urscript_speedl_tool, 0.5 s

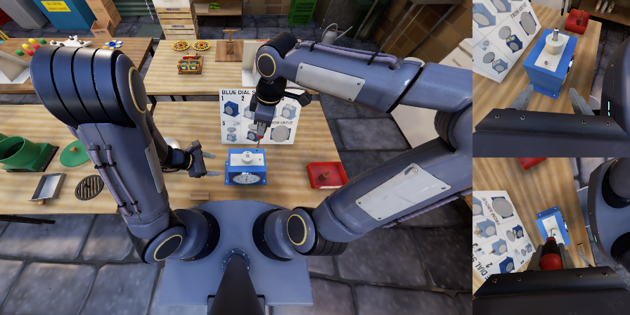R 84 410 329, 0 100 0, -27 0 -96, 29. L -91 603 285, 66 72 21, 30 0 -95, 72. Base. Head 0 62. Camera 788, 0 88 47, 100 0 0

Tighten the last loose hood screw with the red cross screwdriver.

speedl(in_tool([-0.098, 0.021, -0.007, 0.00, -0.01, -1.93]), a=5) # right
rq_move(255) # right
speedl(in_tool([0.000, 0.000, 0.000, 0.00, 0.00, 0.00]), a=5) # left
rq_move(88) # left
set_base([0.000, 0.000, 0.000])
set_head([0.00, 0.00])
